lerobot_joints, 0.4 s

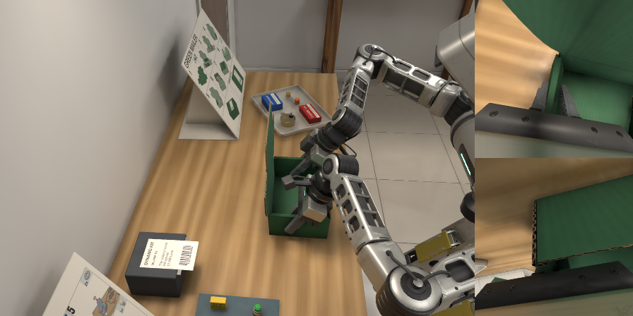R joints 103 36 -99 115 -116 78 -97, 494 -106 886, 57 0 -82, 0 100 0, 9. L joints 91 33 -82 107 -112 90 72, 502 97 895, 46 -1 -89, 0 -100 1, 23. Torso joints 275. Base. Camera 523 796 1688, 11 -76 -64, -99 -12 -3
{"right_j1.pos": 102.9, "right_j2.pos": 36.4, "right_j3.pos": -99.0, "right_j4.pos": 115.3, "right_j5.pos": -115.6, "right_j6.pos": 78.4, "right_j7.pos": -97.1, "right_grip.pos": 8, "left_j1.pos": 91.4, "left_j2.pos": 33.0, "left_j3.pos": -81.7, "left_j4.pos": 106.6, "left_j5.pos": -112.2, "left_j6.pos": 89.7, "left_j7.pos": 72.0, "left_grip.pos": 21, "t1.pos": 274.9, "forward.pos": 0.0, "left.pos": 0.0, "turn_left.pos": 0.0}

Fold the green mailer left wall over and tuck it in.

{"right_j1.pos": 102.6, "right_j2.pos": 36.5, "right_j3.pos": -99.3, "right_j4.pos": 115.5, "right_j5.pos": -116.3, "right_j6.pos": 77.9, "right_j7.pos": -97.1, "right_grip.pos": 0, "left_j1.pos": 92.6, "left_j2.pos": 31.4, "left_j3.pos": -83.3, "left_j4.pos": 105.2, "left_j5.pos": -112.7, "left_j6.pos": 92.8, "left_j7.pos": 70.9, "left_grip.pos": 12, "t1.pos": 274.5, "forward.pos": 0.0, "left.pos": 0.1, "turn_left.pos": 0.0}
